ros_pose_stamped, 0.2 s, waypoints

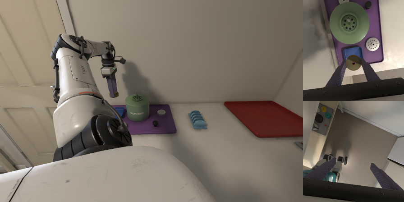R 372 -334 401, 0 0 -100, 0 -100 0, 128. L 67 811 173, 1 0 -100, -27 -96 0, 55. Base. Head 73 30. Camera 96 87 514, 25 83 -50, 96 -28 0
right_pose: {position: {x: 0.3721, y: -0.3338, z: 0.4010}, orientation: {x: -1.000, y: 0.000, z: 0.000, w: 0.001}}
right_gripper: {position: 0.1280}
left_pose: {position: {x: 0.0668, y: 0.8105, z: 0.1731}, orientation: {x: 0.990, y: -0.138, z: 0.004, w: 0.001}}
left_gripper: {position: 0.0549}
base: {forward: 0.0000, left: 0.0000, turn_left: 0.000}
head: {pan: 1.282, tilt: 0.527}

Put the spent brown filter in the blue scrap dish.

right_pose: {position: {x: 0.3722, y: -0.3337, z: 0.4010}, orientation: {x: -1.000, y: 0.000, z: 0.000, w: 0.000}}
left_pose: {position: {x: 0.0534, y: 0.8155, z: 0.1275}, orientation: {x: 0.990, y: -0.138, z: 0.000, w: 0.000}}
left_gripper: {position: 0.0461}
base: {forward: 0.0001, left: 0.0000, turn_left: 0.000}
